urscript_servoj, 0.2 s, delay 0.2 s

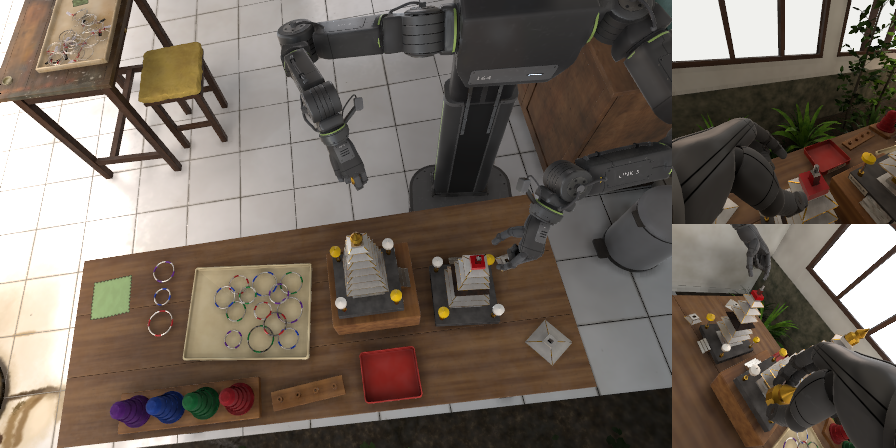R joints 126 107 -110 129 93 -71 -3, 372 -373 1173, 0 0 -100, 89 45 0, 18, tips 12 24 104, 20 54 105, 6 55 105, -9 36 47, -18 35 43. L joints 76 28 -83 105 41 -55 104, 550 -66 1128, 3 -64 -77, -100 -6 0, 28, tips 12 -11 104, 13 -67 105, 5 -36 62, -8 -34 55, -18 -32 50. Torso joints 846. Base. Camera 896 -281 2073, -41 -14 -90, -3 99 -14
servoj([2.2078, 1.8707, -1.9195, 2.2481, 1.6318, -1.2438, -0.0504]) # right
rq_move(198) # right
set_thumb([0.012, 0.024, 0.104]) # right
set_index([0.020, 0.054, 0.105]) # right
set_middle([0.006, 0.055, 0.105]) # right
set_ring([-0.009, 0.036, 0.047]) # right
set_little([-0.018, 0.035, 0.043]) # right
servoj([1.3351, 0.4884, -1.4464, 1.8399, 0.7202, -0.9611, 1.8222]) # left
rq_move(167) # left
set_thumb([0.012, -0.011, 0.104]) # left
set_index([0.013, -0.067, 0.105]) # left
set_middle([0.005, -0.036, 0.062]) # left
set_ring([-0.008, -0.034, 0.055]) # left
set_little([-0.018, -0.032, 0.050]) # left
set_torso([0.846])
set_base([0.000, 0.000, 0.0000])

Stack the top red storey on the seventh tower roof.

servoj([2.2092, 1.8698, -1.9167, 2.2485, 1.6335, -1.2470, -0.0490]) # right
rq_move(246) # right
set_thumb([0.013, 0.036, 0.101]) # right
set_index([0.019, 0.050, 0.104]) # right
set_middle([0.005, 0.049, 0.103]) # right
set_ring([-0.009, 0.036, 0.046]) # right
set_little([-0.018, 0.034, 0.043]) # right
servoj([1.2770, 0.3782, -1.4965, 1.7351, 0.6086, -0.9244, 1.8795]) # left
rq_move(208) # left
set_thumb([0.013, -0.020, 0.104]) # left
set_index([0.013, -0.059, 0.105]) # left
set_little([-0.018, -0.033, 0.049]) # left
set_torso([0.845])
set_base([0.000, 0.000, 0.0002])
